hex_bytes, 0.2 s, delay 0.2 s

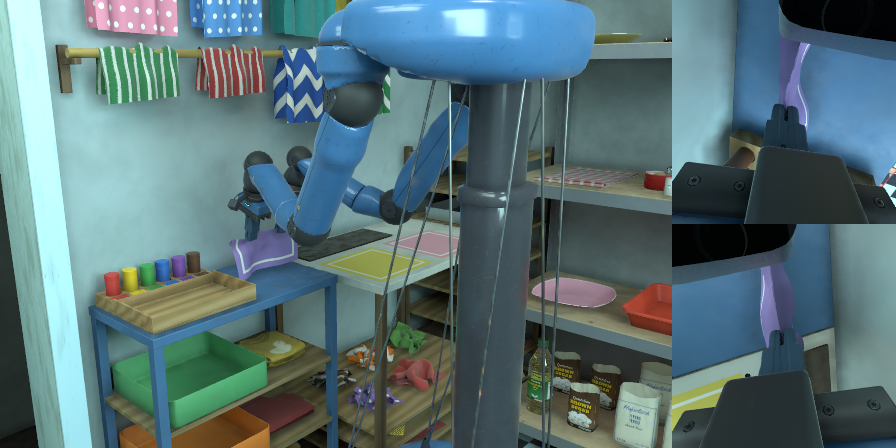R -170 469 1836, -29 95 15, -69 -31 65, 2. L -247 469 1754, -16 95 27, 69 31 -65, 2. Base. Camera 1323, 0 24 97, 100 1 0

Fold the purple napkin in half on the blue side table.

7FB74283C78A80E7F4FFF8018C283B8747F580FFFF800800800
